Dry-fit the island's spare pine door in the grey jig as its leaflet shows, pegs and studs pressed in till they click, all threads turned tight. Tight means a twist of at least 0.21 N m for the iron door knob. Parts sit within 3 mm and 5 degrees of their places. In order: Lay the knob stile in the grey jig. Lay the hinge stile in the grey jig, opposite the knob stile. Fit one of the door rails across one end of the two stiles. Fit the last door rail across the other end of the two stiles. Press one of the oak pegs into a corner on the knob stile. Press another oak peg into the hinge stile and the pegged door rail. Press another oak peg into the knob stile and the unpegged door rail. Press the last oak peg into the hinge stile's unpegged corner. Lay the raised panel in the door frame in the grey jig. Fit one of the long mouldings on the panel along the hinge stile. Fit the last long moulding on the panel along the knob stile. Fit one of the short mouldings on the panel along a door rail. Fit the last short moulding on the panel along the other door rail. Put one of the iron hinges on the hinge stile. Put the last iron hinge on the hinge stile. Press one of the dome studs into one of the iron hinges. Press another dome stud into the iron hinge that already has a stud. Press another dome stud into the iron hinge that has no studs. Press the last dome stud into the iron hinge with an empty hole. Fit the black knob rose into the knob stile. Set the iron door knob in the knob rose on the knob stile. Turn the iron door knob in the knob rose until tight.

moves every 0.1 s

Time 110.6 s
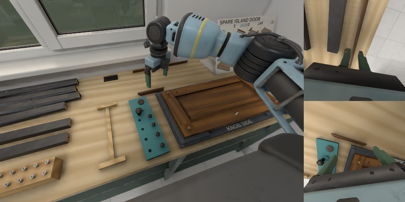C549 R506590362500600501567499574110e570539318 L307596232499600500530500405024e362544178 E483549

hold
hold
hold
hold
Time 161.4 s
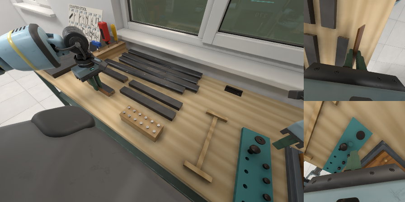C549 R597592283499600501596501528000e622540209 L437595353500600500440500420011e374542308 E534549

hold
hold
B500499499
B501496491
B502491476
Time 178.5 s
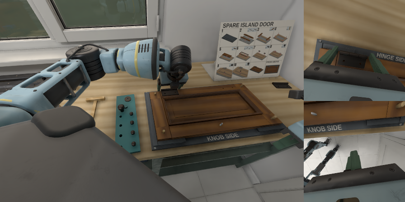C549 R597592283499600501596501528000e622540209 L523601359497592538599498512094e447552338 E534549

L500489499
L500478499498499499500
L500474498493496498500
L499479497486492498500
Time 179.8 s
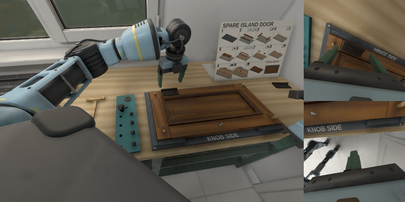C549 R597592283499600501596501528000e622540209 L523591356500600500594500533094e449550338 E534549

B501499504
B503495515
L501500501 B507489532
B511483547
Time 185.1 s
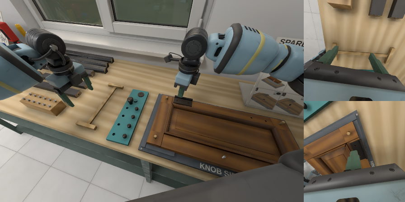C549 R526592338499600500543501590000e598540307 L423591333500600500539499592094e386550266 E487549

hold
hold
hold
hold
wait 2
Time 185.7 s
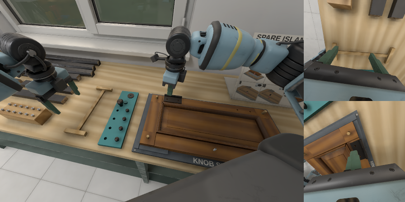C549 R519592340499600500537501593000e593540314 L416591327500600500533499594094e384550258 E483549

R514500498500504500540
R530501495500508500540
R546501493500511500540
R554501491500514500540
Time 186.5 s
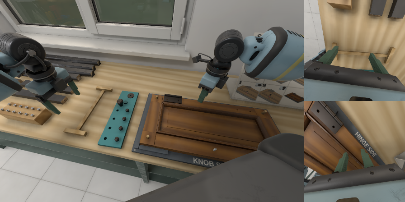C549 R557592333499600500567501575046e624541293 L416591327500600500533499594094e384550258 E483549

R566501490500517500540
R565501490499517499537
R565501489499517499500
R566502489500517499500
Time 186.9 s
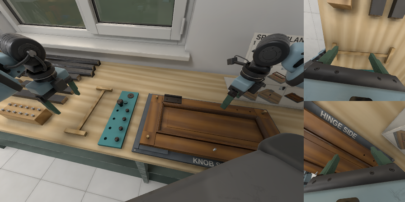C549 R586593329499600500583500555098e639542272 L416591327500600500533499595094e384550258 E483549

R566502489500517500500
R565501489500517500500
R566501490500518499500e511502462
R566501490500517499500e508504466
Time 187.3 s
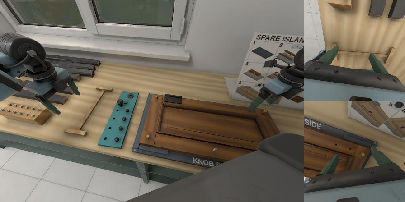C549 R611593324499600501594500535098e646542253 L416591327500600501533499594094e384550258 E483549

R565502490500517500500e505503471
R565502489500517500500e504502475
R565502489500517499500
R565501490500517499500
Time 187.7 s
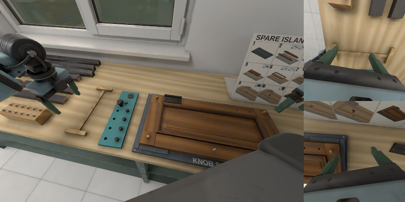C549 R643595319500600501600500507098e647544242 L416591328500600501533499594094e384550258 E483549

R565503490500517499500
R565503491500517499500
R562506491500517499500e500503505
R558509492500515499500
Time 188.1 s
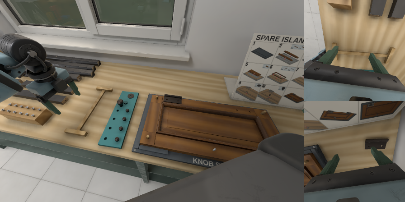C549 R671596314500600500598500482098e647543241 L416591327500600501533499594094e384550258 E483549

R549512494500513499500
R539514495501510499500
R525517497501507499500
R513518500
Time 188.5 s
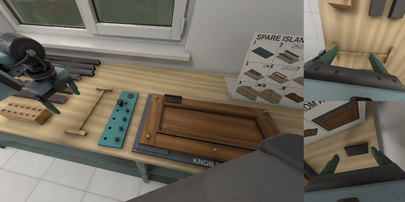C549 R687601311501600500595500467098e647543245 L416591327500600501533499594094e384550258 E483549

R505512501500501499500
hold
hold
hold
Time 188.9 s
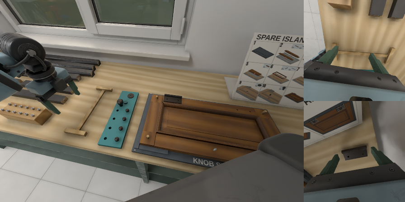C549 R689605311502600500594499466098e647544246 L416591327500600501533499595094e384550258 E483549

hold
R500507500499500500500
R499514500
R499515500
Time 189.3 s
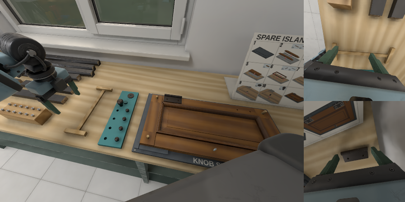C549 R689608311502600499594498466098e647544247 L416591327500600500533499594094e384550258 E483549

R499511500
R500506500
hold
hold
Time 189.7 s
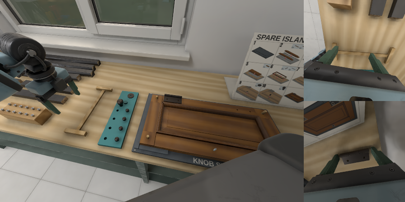C549 R689611311502600499594498466098e647544247 L416591327500600500533499594094e384550258 E483549

R500500500500500500460
R500500500500500500460
R500500500500500500460
R500500500500500500490
R500500500500500500490
R500500500500500500490
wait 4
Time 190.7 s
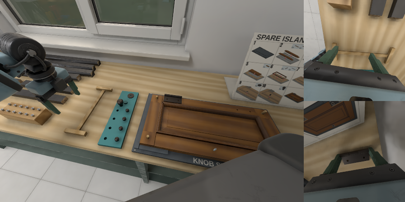C549 R689611311501600500594498466084e647544247 L416591327500600500533499594094e384550258 E483549

R499488500
R498475500
R491462501500499500500
R480457504500498500500
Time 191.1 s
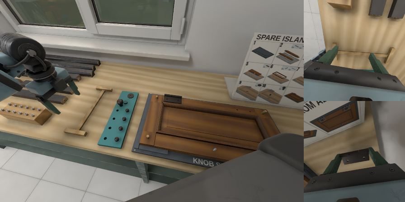C549 R686599312502600500594499467084e647543245 L416591327500600500533500594094e384550258 E483549

R461468508500496500500e502502490
R444484511499495501500
R434494514499495501500
R432498513500496501500
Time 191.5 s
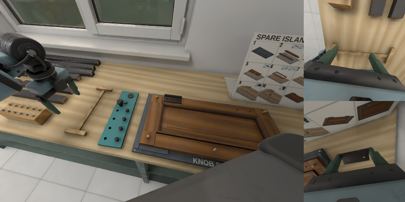C549 R662592317502600500596498473084e647543241 L416591327500600500533500594094e384550258 E483549

R431500513500496501500
R431500514500497501500
R431501515500498501500e498502520
R431501514500498501500e497503524
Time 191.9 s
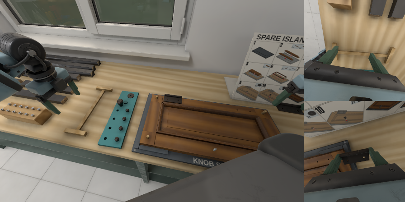C549 R633592323501600501597499477084e647542246 L416591327500600500533500595094e384550258 E483549

R433502514500497501500
R437503513
R445506511500498501500
R455508509
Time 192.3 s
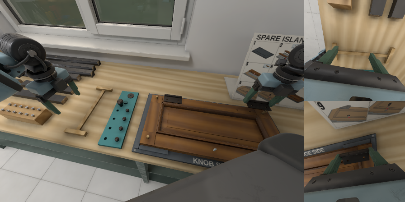C549 R608594328500600501598500480084e644542258 L416591327500600500533500595094e384550258 E483549

R470512506
R483514503
R493510501500499500500
hold
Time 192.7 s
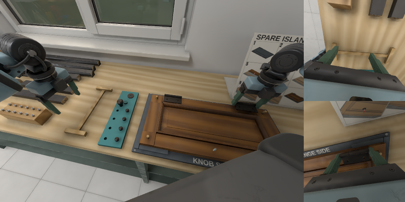C549 R601599330500600501598500481084e642543264 L416591327500600500533500594094e384550258 E483549

hold
R500499500
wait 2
R499503500499500500500
R499507500499500499500
R500508500499500499500
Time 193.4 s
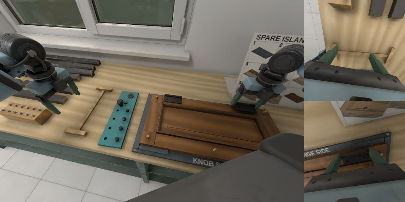C549 R601600330501600500598499481084e642543265 L416591327500600500533499594094e384550258 E483549

R500505499
R500503500
R500503500
hold
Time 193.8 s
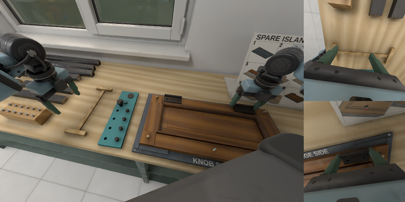C549 R601603330501600499598499481084e642543265 L416591327500600500533499595094e384550258 E483549

hold
R500501500500500499511
hold
hold
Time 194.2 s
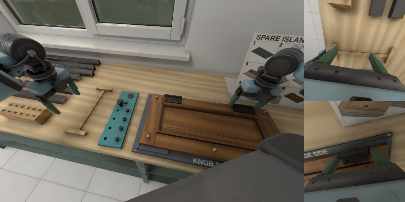C549 R601603330501600500598499481095e642543265 L416591327500600501533499595094e384550258 E483549

hold
hold
hold
R500488500
R503476498500500500460
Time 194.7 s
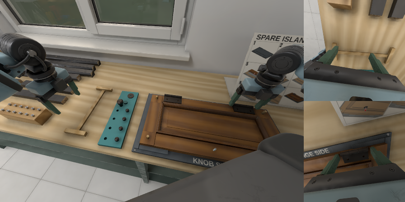C549 R601601330501600499598499481095e642543265 L416591327500600500533500595094e384550258 E483549

R517476492500500500460
R530484485500500501460
R535494483500500501460
R532502485500500500460e507503473
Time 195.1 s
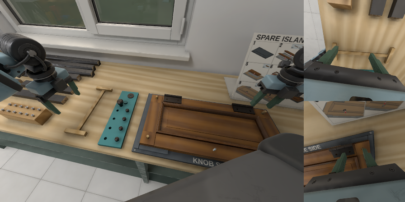C549 R613594324500600500598500481043e645542255 L416591327500600501533499594094e384550258 E483549

R523509489500500500472e505503480
R514511493e503503487
R507507497
hold
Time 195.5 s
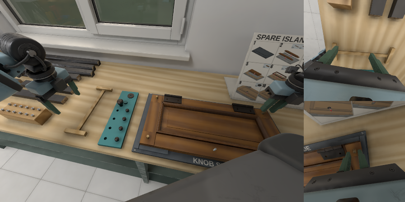C549 R619597321500600500598500481023e646543249 L416591327500600500533500595094e384550258 E483549

hold
hold
hold
R500505501
R501510501500500499500
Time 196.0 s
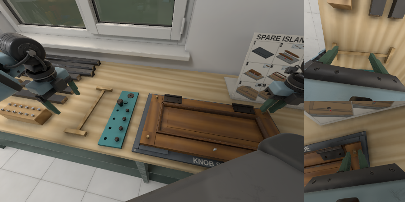C549 R619598321501600500598499481023e646543249 L416591327500600500533499595094e384550258 E483549

R501511501
R500509500
hold
R500501500
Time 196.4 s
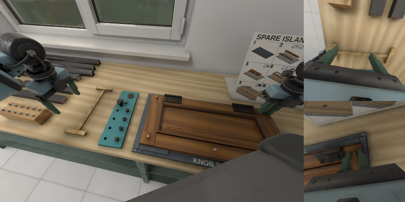C549 R619601321501600500598499481023e646543249 L416591327500600500533499594094e384550258 E483549

hold
R500500501501500500478
hold
hold
hold
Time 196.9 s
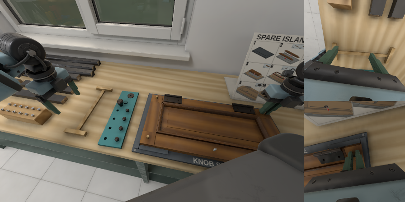C549 R619601322501600501598499481010e646543249 L416591327500600500533499594094e384550258 E483549

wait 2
R500500500
R498500500
R498501500
R498502500
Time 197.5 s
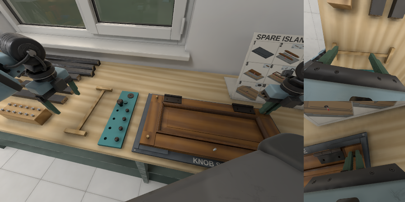C549 R619601322502600501598498481009e646543249 L416591327500600500533499594094e384550258 E483549

R498504500
R499505500
R499506499
hold
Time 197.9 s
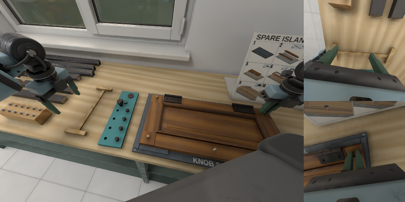C549 R619602322502600501598498481009e646543250 L416591327500600501533499594094e384550258 E483549

hold
hold
R499502500
R499499500499500501513
hold
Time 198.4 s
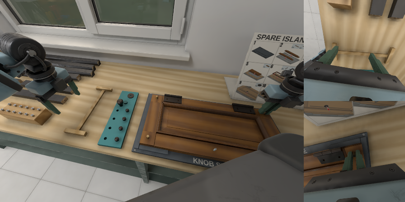C549 R618601322501600500598499481019e646543249 L416591327500600500533500595094e384550258 E483549

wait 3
R500500500
hold
hold
R495488499500499500500
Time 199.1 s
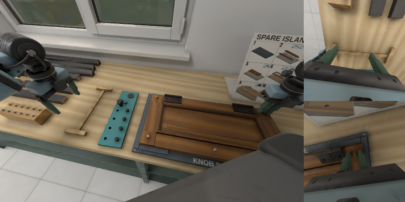C549 R618601322501600500598499481022e646543249 L416591327500600501533499594094e384550258 E483549

R486477499500496500506
R467479499500490500500
R449489498500484500500
R437496498499481500500
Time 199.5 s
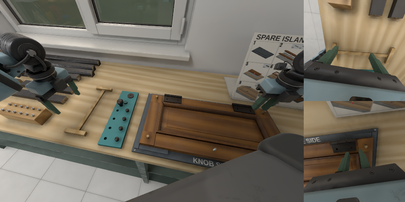C549 R608594321501600501600499491028e645542255 L416591327500600501533499594094e384550258 E483549

R432498498499480500500
R430500498500479500500
R430502497500478500500
R431503497500478501500e471498552
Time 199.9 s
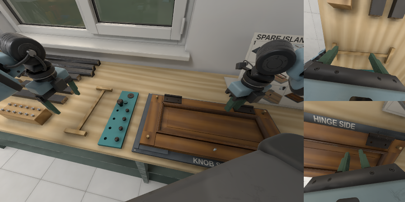C549 R579593320501600501598499521028e637543275 L416591327500600500533500594094e384550258 E483549

R431503498500479501500e465496552
R431501499500479500500e458498553
R431502497499479500500e450500551
R430502498499479501500e444500547
